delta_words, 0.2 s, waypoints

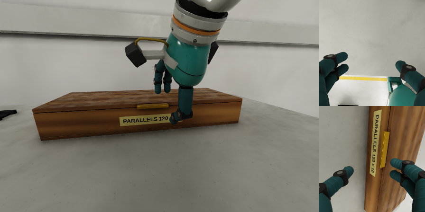R 19 75 276, -15 77 61, -27 -63 73, 63, tips 0 -41 146, 12 40 147, -12 39 146. L -349 -13 63, 0 100 1, 98 -1 21, 83, tips 0 51 145, 12 -49 147, -12 -49 146. Base. Head -12 17. Camera 172, 0 29 96, 100 0 0

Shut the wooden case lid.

R right 30 up 20 near 10 tipnear 6 ccw 7 tipright 7 open 16t500490500i500509500m500510500 L right 1 away 1 tipaway 0 open 10t500506500i500494500m500494500 B500499500
